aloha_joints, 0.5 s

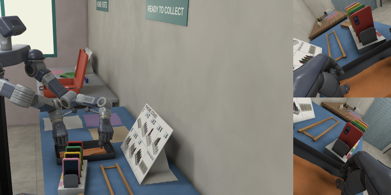R joints 26 87 -120 106 46 -95 153, 466 -181 67, 20 -1 -98, 51 -85 11, 5, tips 16 33 123, 16 63 124, 6 43 73, -10 40 65, -21 40 59. L joints -10 58 -22 38 54 -65 -41, 621 -89 67, -9 -18 -98, -50 86 -11, 14, tips 15 -27 125, 15 -68 126, 6 -43 74, -10 -40 66, -22 -39 59. Torso joints 573. Base. Camera 1176 -1644 820, -19 94 -28, 98 21 4
[-0.167, 1.010, -0.391, 0.660, 0.939, -1.130, -0.711, 0.14, 0.015, -0.027, 0.125, 0.015, -0.068, 0.126, 0.006, -0.043, 0.074, -0.010, -0.040, 0.066, -0.022, -0.039, 0.059, 0.453, 1.524, -2.090, 1.851, 0.811, -1.657, 2.663, 0.05, 0.016, 0.033, 0.123, 0.016, 0.063, 0.124, 0.006, 0.043, 0.073, -0.010, 0.040, 0.065, -0.021, 0.040, 0.059, 0.573, 0.000, 0.000, 0.000]

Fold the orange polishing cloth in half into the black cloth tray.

[-0.210, 1.029, -0.376, 0.506, 0.962, -1.048, -0.798, 0.16, 0.014, -0.026, 0.125, 0.015, -0.068, 0.126, 0.006, -0.043, 0.075, -0.010, -0.041, 0.066, -0.022, -0.039, 0.059, 0.490, 1.414, -2.119, 1.791, 0.702, -1.616, 2.639, 0.15, 0.015, 0.026, 0.125, 0.015, 0.067, 0.125, 0.006, 0.043, 0.075, -0.010, 0.040, 0.066, -0.021, 0.039, 0.060, 0.573, 0.000, 0.000, 0.000]
